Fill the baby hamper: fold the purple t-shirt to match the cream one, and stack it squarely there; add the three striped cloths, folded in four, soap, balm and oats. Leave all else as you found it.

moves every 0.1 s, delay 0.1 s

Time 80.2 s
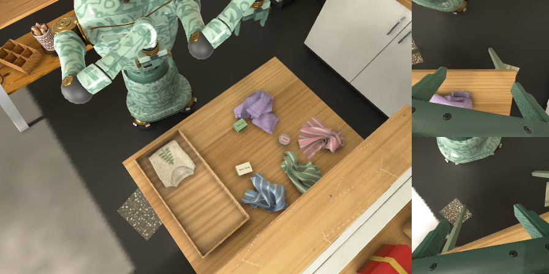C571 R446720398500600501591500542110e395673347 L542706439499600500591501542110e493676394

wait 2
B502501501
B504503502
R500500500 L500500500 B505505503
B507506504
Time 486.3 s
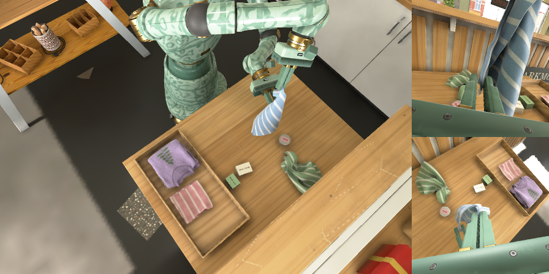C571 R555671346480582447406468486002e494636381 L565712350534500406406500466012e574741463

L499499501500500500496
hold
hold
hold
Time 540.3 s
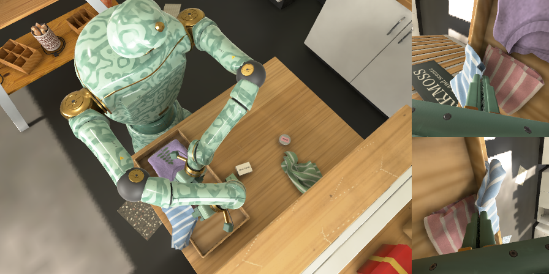C571 R487735254444579475437440451002e448670271 L473734272466578448563560549002e531666357

R494461493499498497500 L494463491499497495500
R496462494499497496500 L497465493499497495500
R500464496499496493500 L500468495498497493500
R503466499498496491500 L503471497498496491500
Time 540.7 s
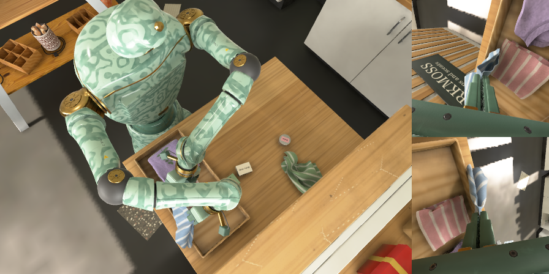C571 R484719251450582472435444449002e440658269 L470719268474580446565556551002e526656355

R507467501497496490500 L506473498498495489500
R509468502497496489500 L508473499497495489500
R510469502498496489500 L508475499497495489500
R510471503498495489500 L508478500497495489500
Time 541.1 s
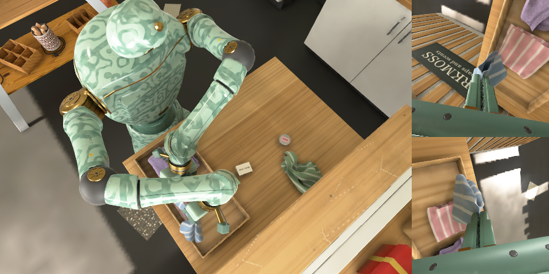C571 R487705251465588467431452446002e434650268 L472708267489581442569548554002e519644357

R510476504497495489500 L509484500497496489500
R510480504497496489500 L509489501497496489500
R511485505496496488500e491503494 L511493501497496488500
R511488506495497487500 L512497502496497487500
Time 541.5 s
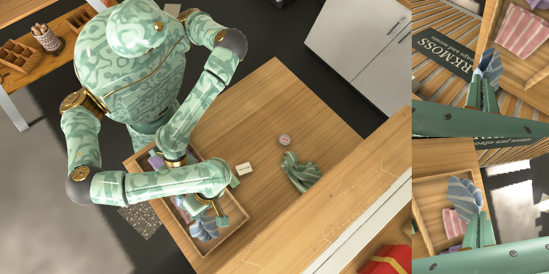C571 R492695252482591462427461443002e429646267 L476701267506579439573539556002e513636359

R510489508495498487500 L513499504495498487500
R511489509495498487500 L514499506495498487500
R511490510495498487500 L516499507495497487500e494494502
R511491511495497487500 L518500507495497487500e499499500
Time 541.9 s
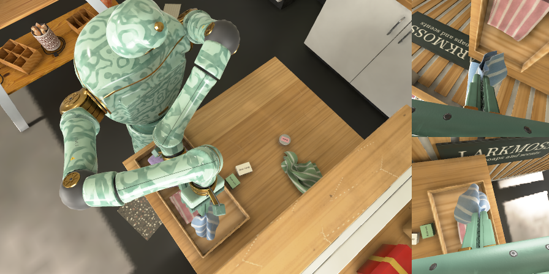C571 R496690255501589455423472443002e425648265 L482700268522572434577528557002e507631360

R512492512496497487500 L518501507495497487500e501501500
R511492511496498487500 L518500508495498486500e501501500
R510492511495498487500 L517500508495498486500e499501499
R510492511495497487500 L517500508495497487500e498501498
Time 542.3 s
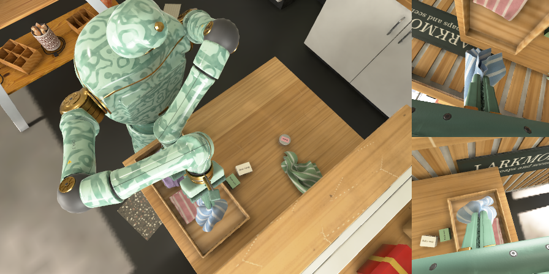C571 R501686259519584449421483442002e423650263 L490701271538561430580517558002e507631360

R509494510495497487500e495502498 L515500507495497487500e497502497
R508494508495498487500e493499498 L513499506495497487500e492501496
R507494507495498487500e493500498 L511498505495497487500e489501495
R506495506496498488500e493501497 L508497504496498488500e490503494
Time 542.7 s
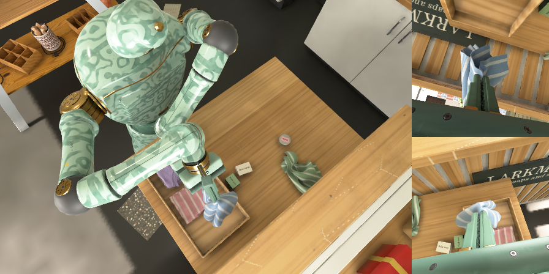C571 R506684263536574444420493440002e421651262 L497701274551547428580507560002e506631359

R503497504498498492500 L505499503497499492500e494503496
R501499502499499497500
hold
hold
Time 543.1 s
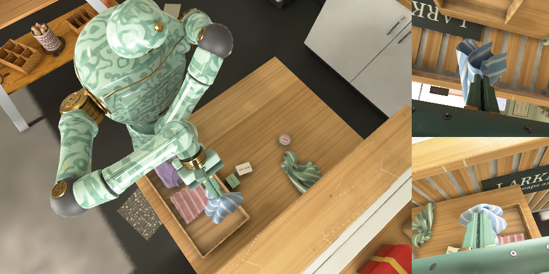C571 R507682265546567442422501438002e419652261 L499700275557537427579500561002e503632358

hold
hold
hold
hold
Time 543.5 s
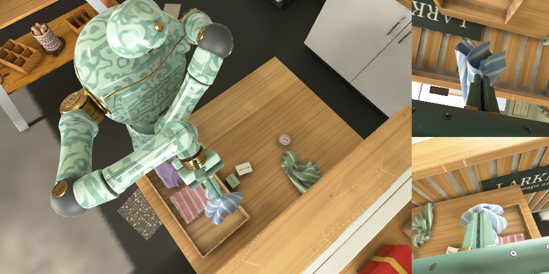C571 R507682265546567442421500438002e419652261 L499700275557537427579500561002e503632358

hold
hold
hold
hold
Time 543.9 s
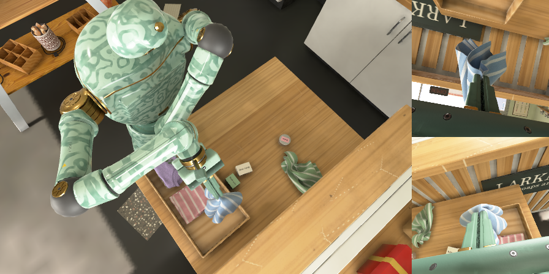C571 R507682265546567442421500438002e419652261 L499700275557537427579500561002e503632358

hold
hold
hold
hold
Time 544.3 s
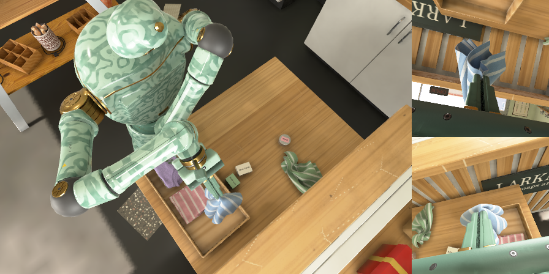C571 R507682265546567442421500438002e419652261 L499700275557537427579500562002e503632358

hold
R499499502505500504500 L499497503505499504500
R500498504509500508500 L498493506510499507500
R501496507511500509500 L498490509512500509500
R500495508512500509500 L498487511512500510500
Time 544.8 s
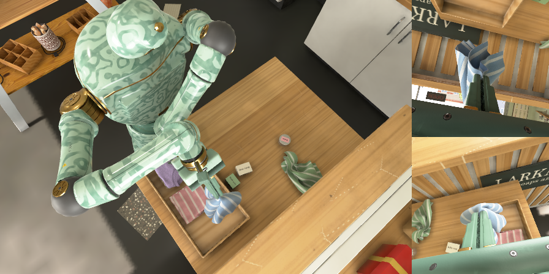C571 R507682266541575448421500438002e421650262 L499699277555547431578500562002e508630361

R500494509512500509500 L498485512512500510500
R501493508512500509500 L497483513512500509500
R502493509512500509500 L497481514512500509500
R502492510512500509500 L498480514512500510500
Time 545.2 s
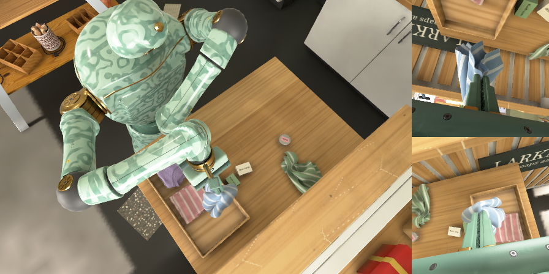C571 R508680269531587461421500438002e425648264 L498693281548564440578500562002e513627367

R501492510511500509500 L498479515512500510500
R501492510511500509500 L497479515512499509500
R501492510512501509500 L497479515512499509500
R501491510512501509500 L497480514512500509500
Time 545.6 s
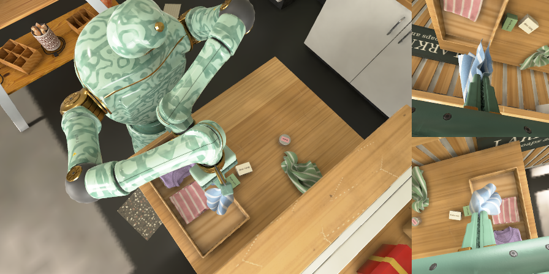C571 R508677273518596477421500438002e431645269 L497684288537580453578500562002e517625372

R501492509511500509500 L498480514512500509500
R501493509511500510500 L497481513512499509500
R500493508512500510500 L497483511512499509500
R499494507512500509500 L497486510512500509500
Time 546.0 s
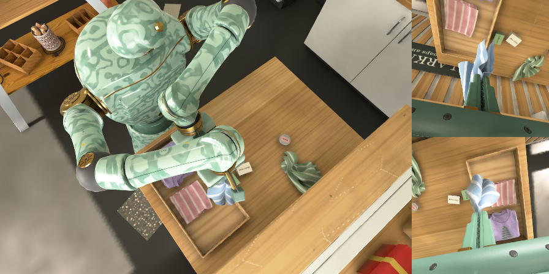C571 R509674277504600494421499439002e438641275 L496676293526591468578500562002e518623375

R499496506511500509500 L497489508512500509500
R498496505511500509510 L497491506512500509500
R499496503508500506508 L498492504509500507500
R499498501505500503518 L499493502505500504500
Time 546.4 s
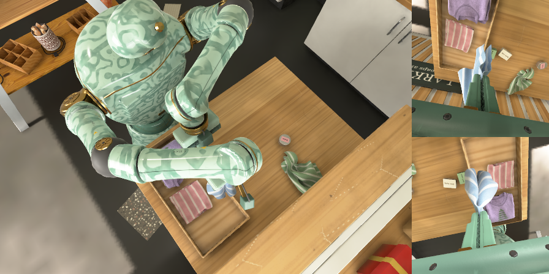C571 R509672279490599511421499438002e445639283 L495671297512598485579500562002e516624372

R499499501503500503500 L499495501503499502500
R499499501503500503510 L500496500503499502500
R500499501503500502500 L500496500503500502500
R500499500502500502500 L500497500502500502500
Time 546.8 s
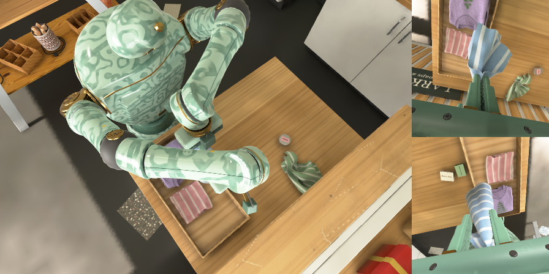C571 R508671280485597518421499438030e449639287 L494669297507599491578500562002e514624370

hold
L500499501
R499499501500500500500
hold
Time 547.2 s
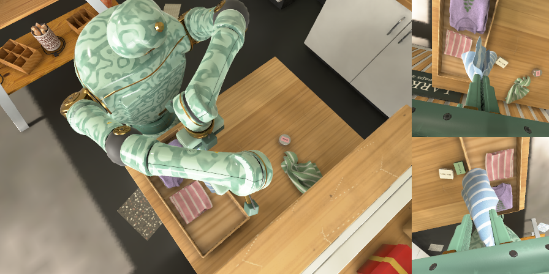C571 R509671280484597520421499438030e451640289 L495668297505600493578500562002e513625370

hold
hold
hold
R495494496500497495500 L500498502499497499500
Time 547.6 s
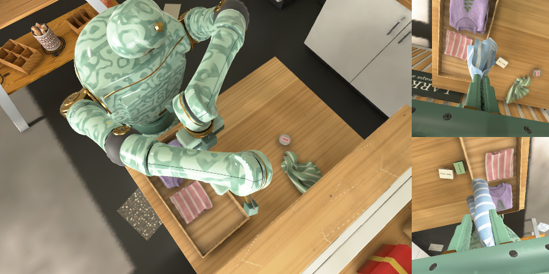C571 R508671280484597520421499438030e451640289 L495668297505600493578500562002e513625370

R490487492500494490503 L501497503498494499500
R484481489499494487500 L500495504497493498500
R482480488499494487504 L501495505496493498500
R482483488499493487500 L502495506496492498500
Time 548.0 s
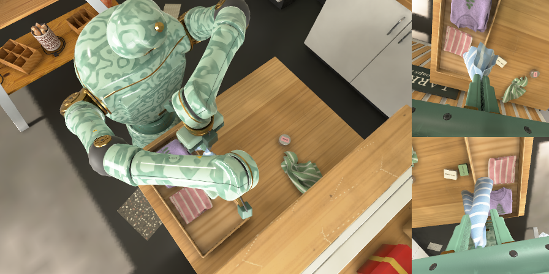C571 R505667276494598518426508433033e441637281 L495667298508599491574501567002e514623371

R483487489499493488500 L502496506496492499500
R483493490499492488500 L501497506497491502500
R483498492499490489503 L501497505498490506500
R483501493499490490500 L501498505498489508500
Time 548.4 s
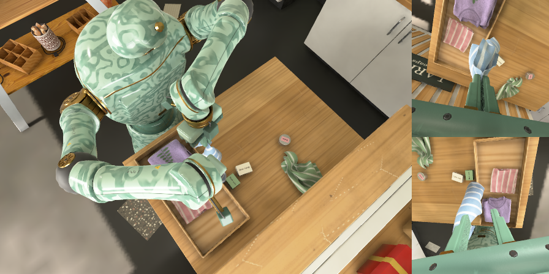C571 R498661271510598517436520426035e426638271 L496665300510599486565504576002e516622375

R483502493499490491500 L502499506498489508500
R482503493499489491500 L502498506497489507500
R482504494499489491504 L502497506497489507500
R482505495499490490500 L502498506498489507500
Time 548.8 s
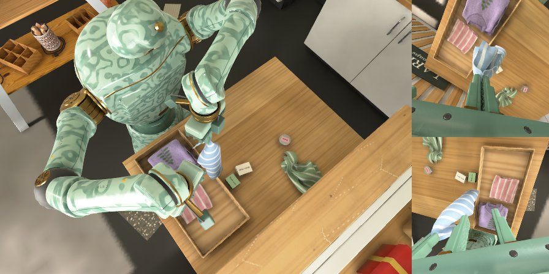C571 R489663268523596518454527415043e411644262 L497665303500599483549515586002e523623380

R482505496499490490500 L502498505498489508500
R482506497499490490500 L502498505498489508500
R483506498499489490504 L502498505497489507500
R484507500499489491500 L502498506497489507500
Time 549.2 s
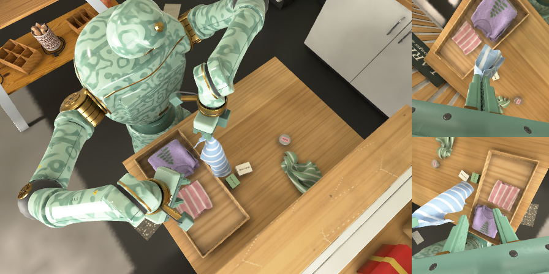C571 R483665266533592520469531410042e401650259 L498664304493598480534521592002e527624382

R485507501499490491500 L502498505497489507500
R486506502499490490500 L502499505498489508500
R488506503499490490504 L501499504498489508500
R490507505499489491500 L501498504497489507500
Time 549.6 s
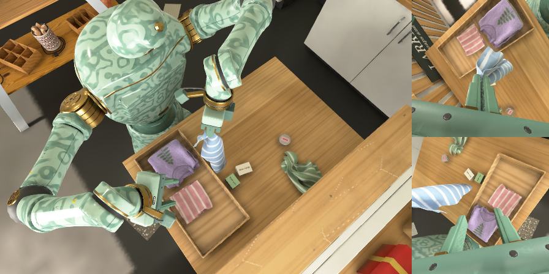C571 R477668266543587524489532406046e391658257 L499664306487596475516527595002e532626387

R492507507499490490500 L501498504497490507500
R494506508500493488500 L501498504499490508500
R495507509500496487500 L500498503500489509500
R495508510500498486500 L500499503500489509500
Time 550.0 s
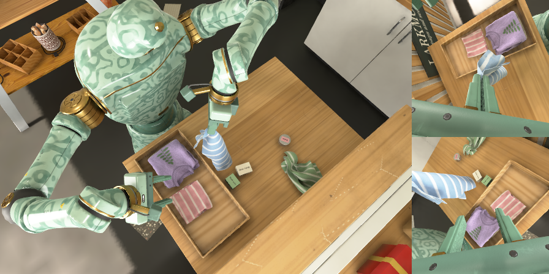C571 R473671268552580530507531405050e382665256 L500663308480593469498531595002e537628391

R495508512500498486503 L500499503500489509500
R494508513500498486500 L500498503500489510500
R494509513500498486500 L499498503500490510500
R494510513499498486500 L500499503500490509500
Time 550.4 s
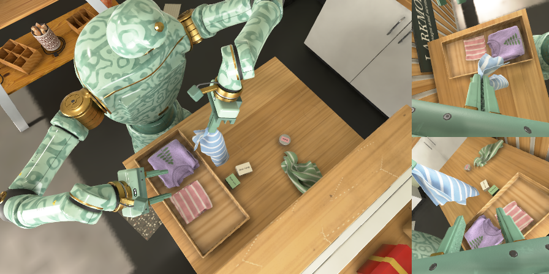C571 R471675273567568531516528405053e371672259 L500662309473590465478529593002e540631394

R493510513499498485500 L500498503500489509500
R493510514500498485500 L499498503500489509500
R493510514500497486503 L499498503500490509500
R493510514500497486500 L500499503500490509500
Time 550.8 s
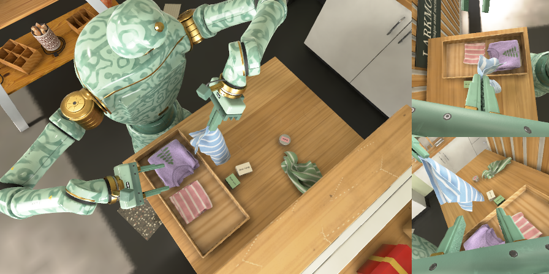C571 R468680279580550532525522406053e355677267 L499662310466585460458524587002e544634398

R493510513500498486500 L500498502500489510500e506504509
R493509513500498485500 L500498502500489509500
R493508513500498485500 L500498502500489509500
R494508511499498486500 L500499502500490509500
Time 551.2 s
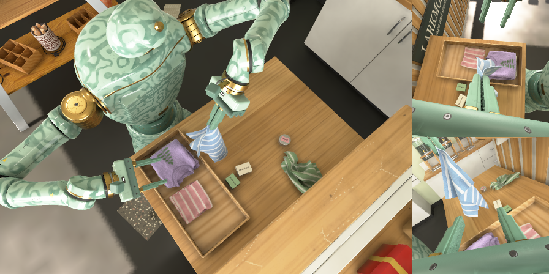C571 R466684284587535535531516406056e347677273 L500661310462581455443518580002e546635401

R495507510499498486500 L500499501500490509500
R495505510500498486503 L500499501500489509500
R495504509500498485500 L500498501500489510500
R496502507499498485500 L500498501500489510500
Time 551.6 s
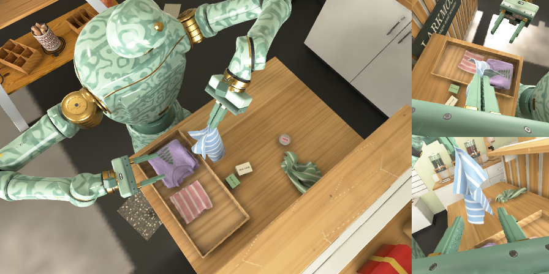C571 R463687288591517537536508407059e341677278 L500661311459576449429509570002e549638404

R497501505499498486500 L500498501500490509500
L499499500500494505500
R499499501499499497500
hold
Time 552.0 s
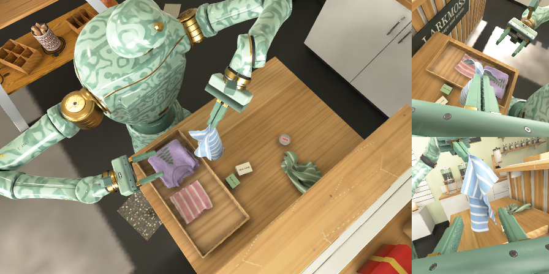C571 R462688290592501539539501408059e340680280 L500660311458571444420500560002e550639407

L500499501
hold
hold
hold
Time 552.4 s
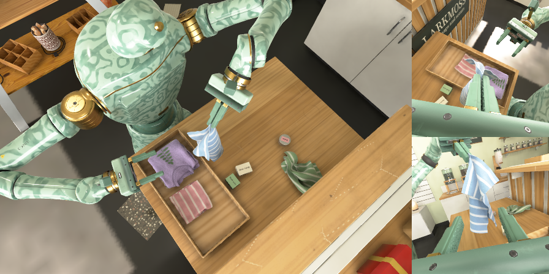C571 R462688290592500539539500408059e340680279 L500660311458571444420500560002e550639407

hold
hold
hold
hold
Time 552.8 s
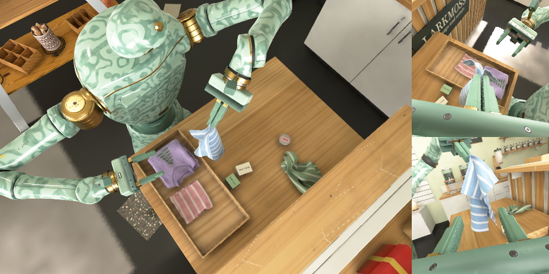C571 R462688291592500539539500408059e340680280 L500660311458571444420500560002e550639407

hold
hold
hold
hold
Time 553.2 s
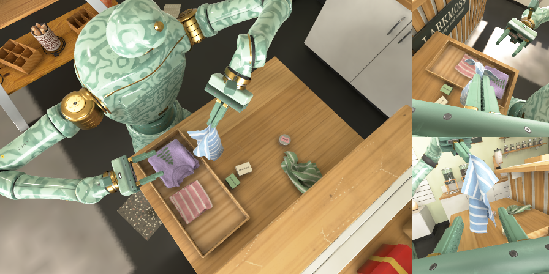C571 R462688291592500540540500408059e340680279 L500660311458571444420500560002e550639407

hold
hold
hold
hold
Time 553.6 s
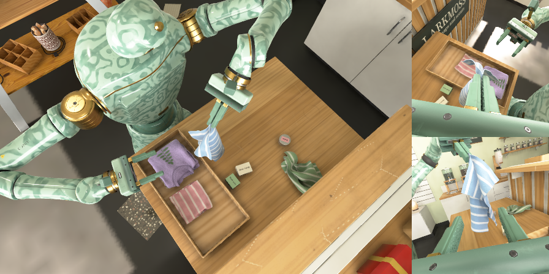C571 R462688291592500540540500408059e340680279 L500660311458571444420500560002e550639407

hold
hold
hold
hold
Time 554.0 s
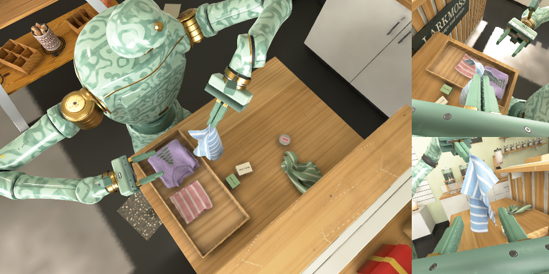C571 R462688291592500540540500408059e340680279 L500660311458571444420500560002e550639407

hold
hold
hold
hold
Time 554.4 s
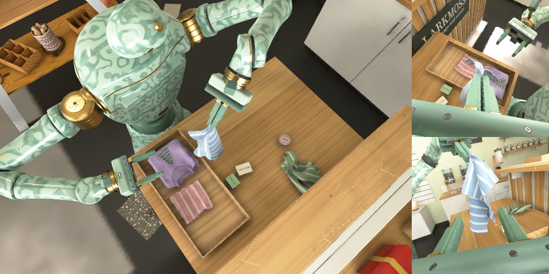C571 R462688291592500540540500408059e340680280 L500660311458571444420500560002e550639407

hold
hold
hold
hold
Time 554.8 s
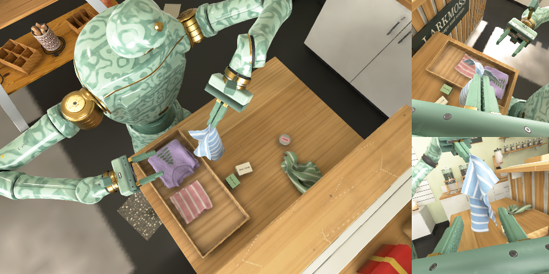C571 R462688291592500540540500408059e340680280 L500660311458571444420500560002e550639407

hold
hold
hold
hold
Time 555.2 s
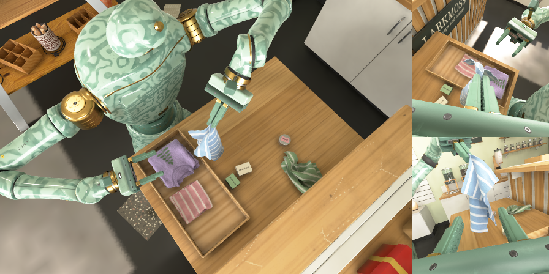C571 R462688291592500540540500408059e340680280 L500660311458571444420500560002e550639407

hold
hold
R505495503497497504497
R510490505494494509500
R515485507493493511496
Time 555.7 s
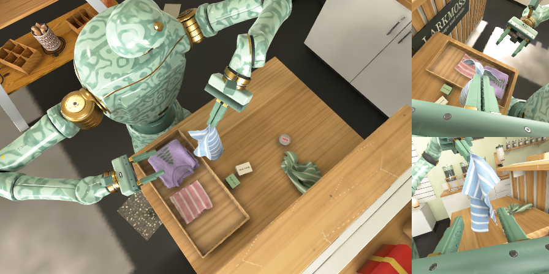C571 R463687291590505542542499409056e341679278 L500660311458571444420500560002e550639407

R517480507493493510495
R520476507493493510500
R522474507493493511497
R524473508492493511500
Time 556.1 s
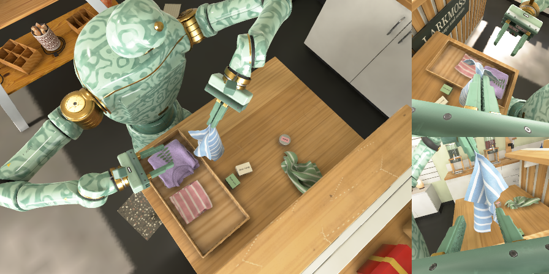C571 R471678294583523550552497415048e352678269 L500660311458571444420500560002e550639407

R524472508492493511497
R523472508493493510500
R522473507493493510500e548471487
R520476506492493510500e545470492
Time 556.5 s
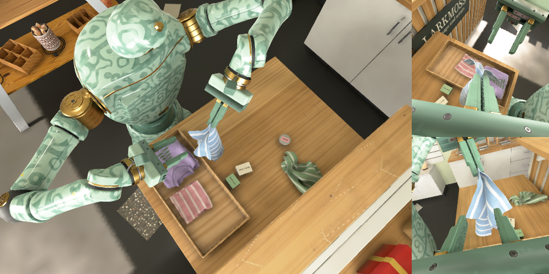C571 R482666297572542556562498422045e373672258 L500660311458571444420500560002e550639407

R517479506492493510495e543470497
R513484505493493510500
R509487504493494509500
R504493502495496506500
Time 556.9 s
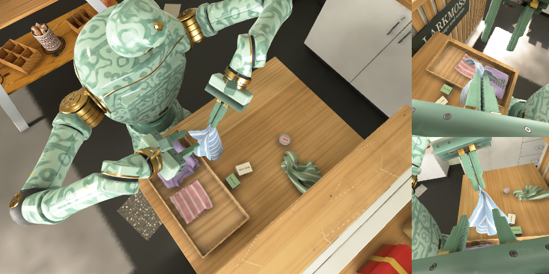C571 R489658299558558557570500429040e391660256 L500660311458571444420500560002e550639407

hold
hold
hold
hold
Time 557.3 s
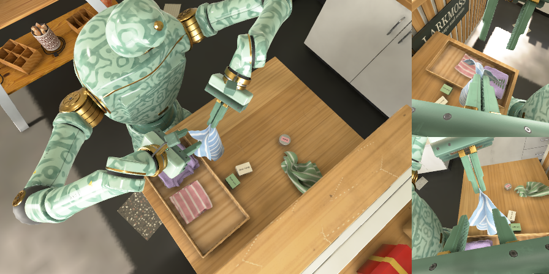C571 R489657300554562557572500431040e396656257 L500660311458571444420500560002e550639407

hold
hold
hold
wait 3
R505503504500500500507
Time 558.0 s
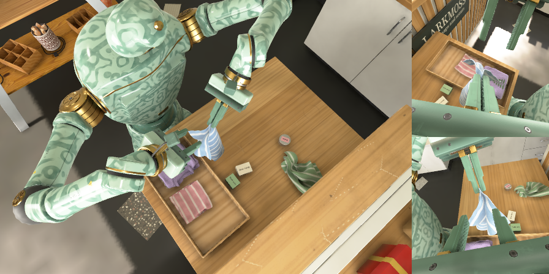C571 R489657300555562557572500431040e396656257 L500660311458571444420500560002e550639407

R511506507500500500516
R514508509
R514509510
R513511511
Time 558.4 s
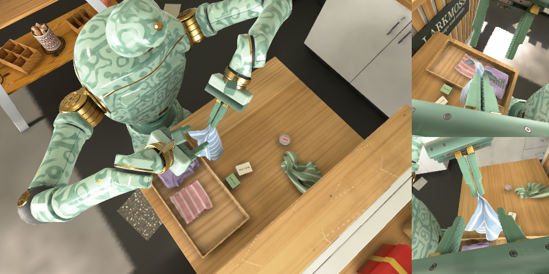C571 R493659302554562557572500431056e399656257 L500660311458571444420500560002e550639407

R512512511
R511513511
R509513511
R507510509
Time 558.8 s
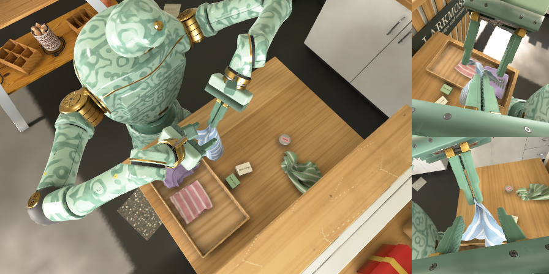C571 R499665306554562557572500431056e404658256 L500660311458571444420500560002e550639407

R504507506
R502504504
hold
hold
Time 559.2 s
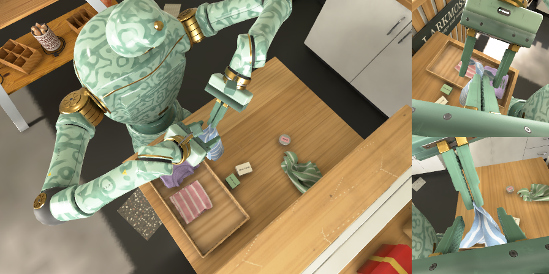C571 R501668309555562557572500431056e406659256 L500660311458571444420500560002e550639407

R499499500500500500489
hold
hold
hold
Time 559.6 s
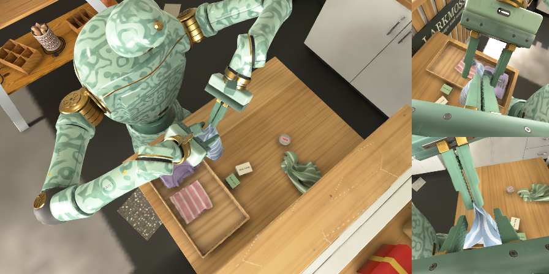C571 R501668309555562557572500431045e406659256 L500660311458571444420500560002e550639407

hold
hold
hold
hold
